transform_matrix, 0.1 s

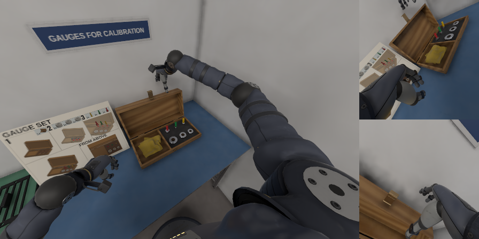R 741 -231 297, 17 2 -98, 98 10 17, 96, tips 15 -12 123, 21 105 125, 4 106 125, -13 88 123, -27 74 110. L 440 127 123, 9 -4 -99, -87 48 -10, 14, tips 15 -32 124, 24 -61 125, 6 -61 125, -10 -40 66, -21 -39 60. Base. Camera 123 -36 645, 64 -32 -70, -45 -89 0
right matrix: -0.105 0.979 0.173 0.741 0.994 0.104 0.019 -0.231 0.001 0.174 -0.985 0.297; gripper: 0.096; thumb: 0.015 -0.012 0.123; index: 0.021 0.105 0.125; middle: 0.004 0.106 0.125; ring: -0.013 0.088 0.123; little: -0.027 0.074 0.110
left matrix: -0.479 -0.873 0.092 0.440 -0.878 0.477 -0.044 0.127 -0.006 -0.101 -0.995 0.123; gripper: 0.014; thumb: 0.015 -0.032 0.124; index: 0.024 -0.061 0.125; middle: 0.006 -0.061 0.125; ring: -0.010 -0.040 0.066; little: -0.021 -0.039 0.060
base: 0.000 0.000 0.000

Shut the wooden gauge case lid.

right index: 0.021 0.105 0.124; ring: -0.013 0.104 0.121; little: -0.028 0.101 0.104
left matrix: -0.479 -0.873 0.091 0.440 -0.878 0.478 -0.044 0.126 -0.005 -0.101 -0.995 0.123; ring: -0.010 -0.040 0.067
